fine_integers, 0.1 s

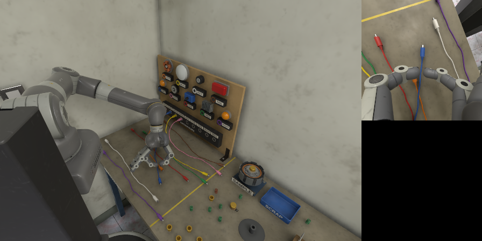R 296 -268 64, -43 -1 -90, -21 97 10, 5, tips 0 -15 158, 30 125 157, 0 13 160, -30 125 157. Base. Camera -367 -329 798, 82 -6 -58, -7 -100 0
29633,-26816,6429,3196,-26813,-649,525,0,-1542,15775,3034,12473,15668,0,1313,16003,-3034,12468,15692,0,0,0

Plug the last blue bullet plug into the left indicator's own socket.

28435,-26871,3621,3258,-26791,-766,531,0,-1574,15848,3034,12480,15660,0,1315,16019,-3034,12499,15664,2,0,-6
